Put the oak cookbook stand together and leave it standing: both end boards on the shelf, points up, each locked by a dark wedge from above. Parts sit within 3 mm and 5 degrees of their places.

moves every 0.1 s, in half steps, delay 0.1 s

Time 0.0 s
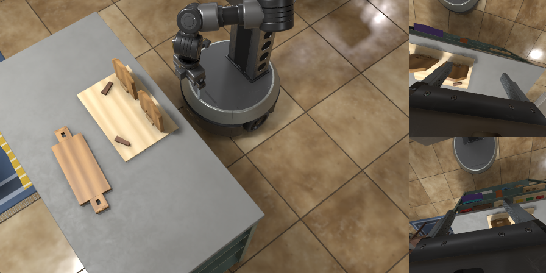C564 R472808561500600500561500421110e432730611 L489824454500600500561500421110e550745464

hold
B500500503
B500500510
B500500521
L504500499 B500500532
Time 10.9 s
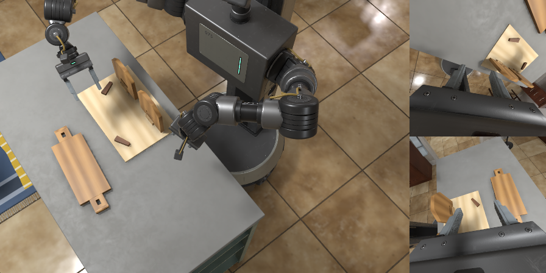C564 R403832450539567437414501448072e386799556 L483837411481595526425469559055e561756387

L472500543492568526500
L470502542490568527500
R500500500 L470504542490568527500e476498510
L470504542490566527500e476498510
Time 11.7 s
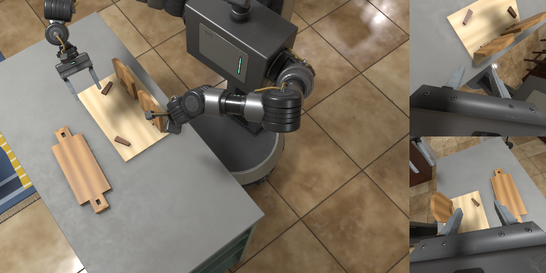C564 R403832450539567437414501448072e386799556 L470838429475591534520470593055e550755391

L472514541486566532500e469506508
L472518541487564532500e467508507
L472522537487558530500e467510507
L477528533489546525500e466514505
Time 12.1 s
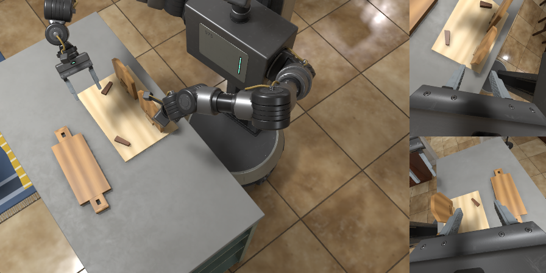C564 R403832450539567437414501448072e386799556 L465842438472588539566488575055e544756393

L480532530493534517500
L486530522497518509500
L489522512
L496512506
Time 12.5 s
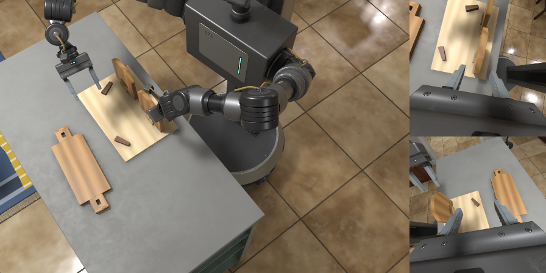C564 R403832450539567437414501448072e386799556 L461848443471587540580500560055e537759394

L499504503500500500500
hold
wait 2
L497506503500500500478
L494518508
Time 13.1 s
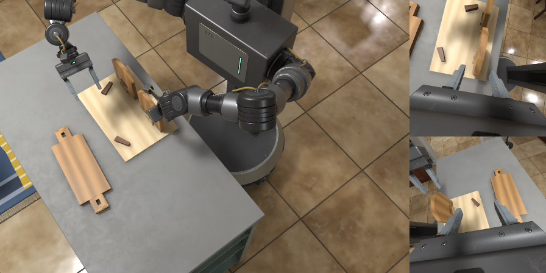C564 R403832450539567437414501448072e386799556 L460849444471587540580500559055e535760394

L489536516
L482550523
L479558526
L480560528
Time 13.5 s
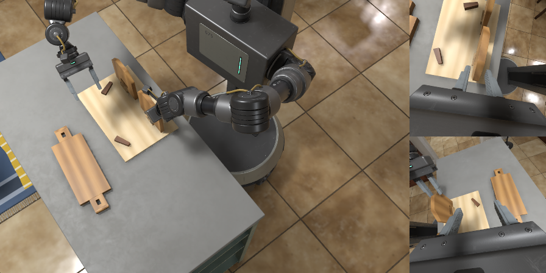C564 R403832450539567437414501448072e386799556 L458856447471587540580499559033e530764395

L483550525e458528514
L487538519
L491524511
L496514506
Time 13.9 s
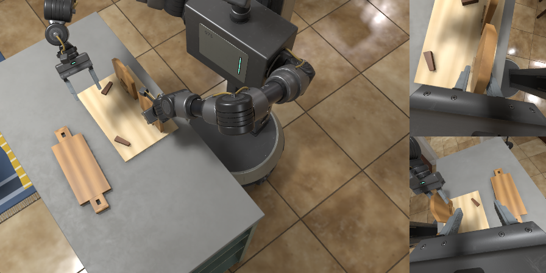C564 R403832450539567437414501448072e386799556 L454866452471587540581499559033e521771397

L499506503
hold
hold
L500500500498500501466
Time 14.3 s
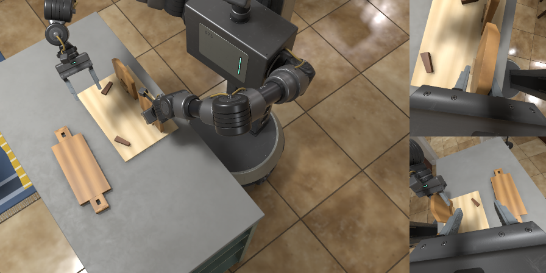C564 R403832450539567437414501448072e386799556 L453868453471587540580499559033e519772397

hold
hold
hold
hold
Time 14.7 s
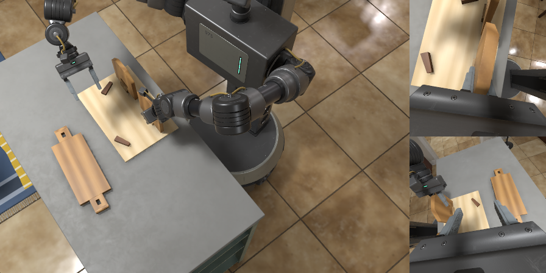C564 R403832450539567437414501448072e386799556 L453868453471587540580500559015e519772397

hold
L500488500
L499472498
L498448494501496502500
R501500497 L496430487499492503500
R501502485 L488418464499480503500
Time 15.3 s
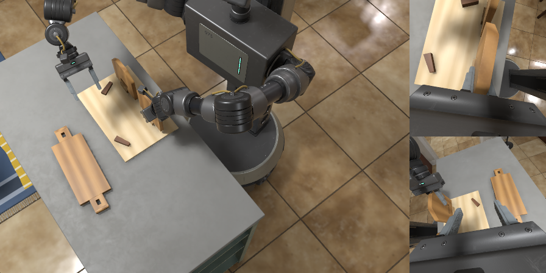C564 R403832450539567437414501448072e386799556 L453863452471587540580500560015e522769398

R502504468 L477414438498468501500
R502510436 L467422410496456501500e544458504
R502518404 L460434387496448501500e536466507
R501526384 L457452373496444501500
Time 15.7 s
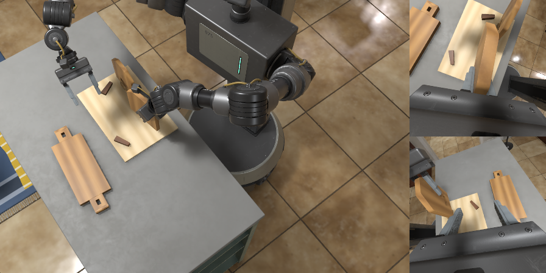C564 R403833443539567437414501448072e385799549 L449846440462587531566502575015e531760398

R502530375 L457466367496444501500
R501538373e515504381 L456476363494444502500
R500544375499502503500e524504382 L454488364494446500500
R501552377 L454498364494446500500
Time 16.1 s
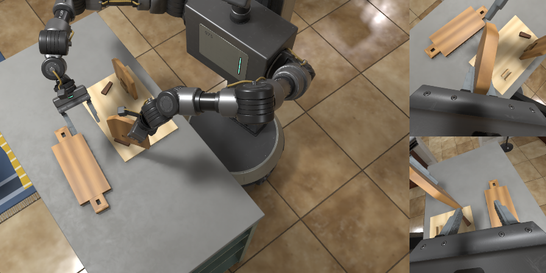C564 R403840418539567437415501448072e387799525 L440839413453588511531504595015e533758398

R501562384 L454508364492446503500
R503574391 L454522364492444503500e448552496
R504582399 L454534370492444503500e437566500
R508592411 L455550380494444502500e425582504
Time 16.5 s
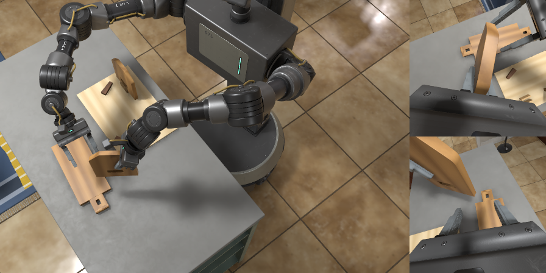C564 R404852394539567437415501448072e394804501 L430840385453588489492508599015e525765398

R509596425 L455564393494448502500e417598511
R509590444 L463574422494456502500e424598517
R510576461 L471574453494466500500e434592524
R507552477 L482556483496482499500e461568515
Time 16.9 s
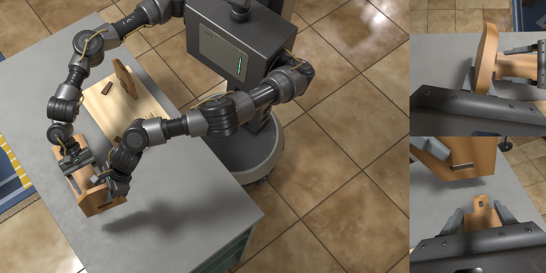C564 R405871378539567437415501448072e405815482 L422852363460587471457510590015e510783400

R505530490 L490536501498492501500
R503514497 L497518505
hold
hold
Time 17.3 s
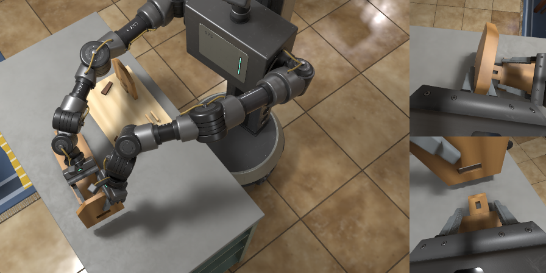C564 R406879375538567437414500448072e409820478 L419860360463586466449512585015e504793402

hold
R501506497500500500496
R503512495
R506520494 L500498500
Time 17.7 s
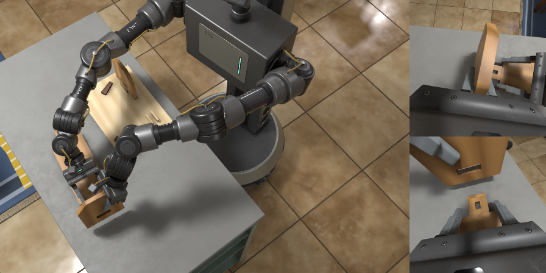C564 R407880375538567437414500449070e409820477 L419861361463586466449512585015e504793402

R508524491
R506522492
R504514494
R501506497
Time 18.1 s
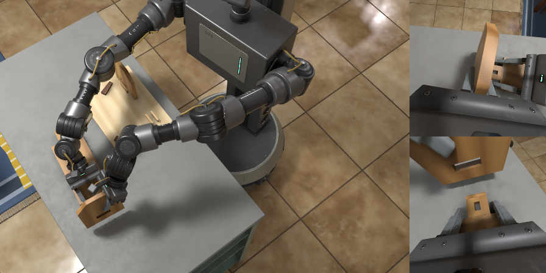C564 R408884373538567437414500449068e412823475 L419861360463586466449512585015e504793402

hold
hold
R501500502497500499460
R501500502497500499460
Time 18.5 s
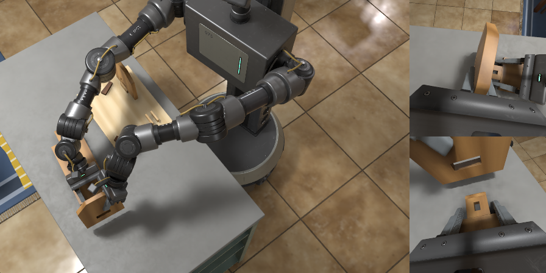C564 R408885373538567436414500448068e413824474 L419861360463586466449512585015e504793402

R500500500500500500460
hold
R500500500500500500460
R500500500500500500490
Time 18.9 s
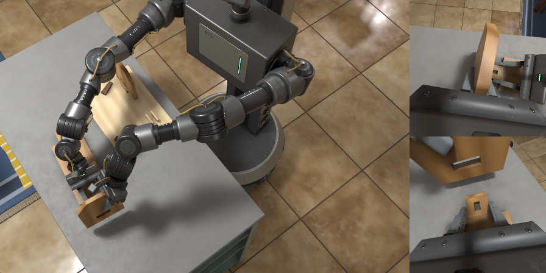C564 R408885373538567436414500449050e413824474 L419861360463586466449512585015e504793402

R501500502500500500490
R501500502500500500490
hold
hold
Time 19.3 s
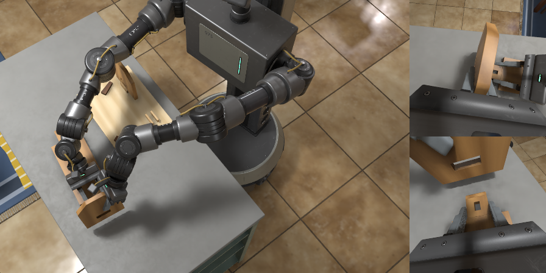C564 R408885373539567436414500448050e412824475 L419861360463586466449512585015e504793402

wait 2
R500496500 L499502503
R500492500497500499500 L499506503
R500482500495500497500 L497510505
R501474502492500496500 L498514507
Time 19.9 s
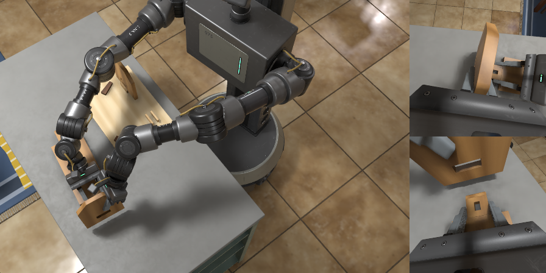C564 R408885373539566436414500449050e412824475 L419862361463586466449512585015e504793402

R501470502492500494500 L498516511
R499470503492500494500 L496516512499502498500
R499470503492500494500 L493512511
R499472504492500496500 L493508511500500500500
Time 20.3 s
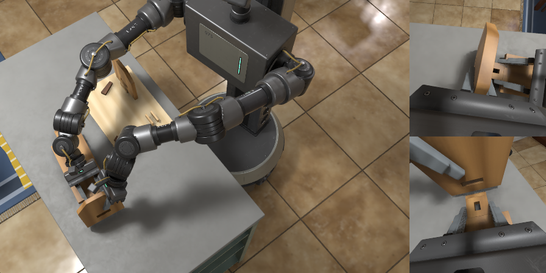C564 R408879373541561432414500449050e408823479 L418866363463587466450512585015e503795403

R499478504493500498500 L497502509
R501484502495500497500 L498500507
hold
hold
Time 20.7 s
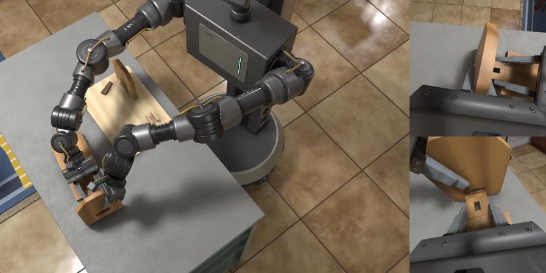C564 R407875374542558430414500449050e406823482 L417867364463587466449512585015e502796404

hold
hold
hold
hold
hold
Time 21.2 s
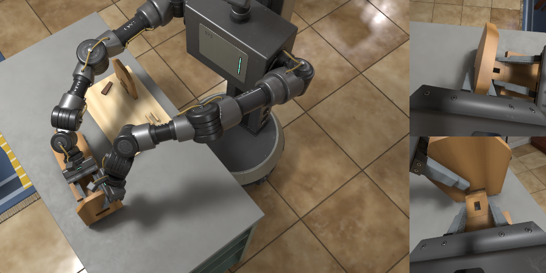C564 R407875373542558430414500449050e406823482 L417867364463587466449512585015e502796404

hold
hold
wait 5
L501496502
L499496504
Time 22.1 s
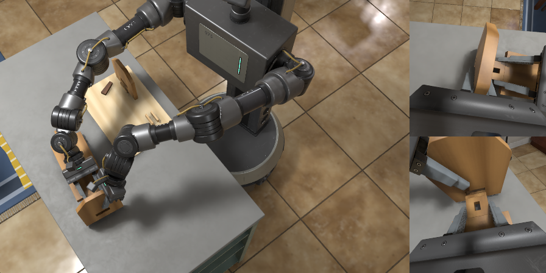C564 R407875373542558430414500449050e406823482 L417867364463587466449512585015e502796404

L498496507
L497496509
L495496510
L495498510
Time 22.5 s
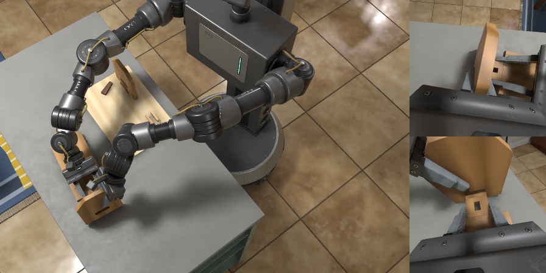C564 R407875373542558430414500449050e406823482 L416866365463587466449512585015e501796405

L495500510
L495500510
L494500513
R501498502 L494498513
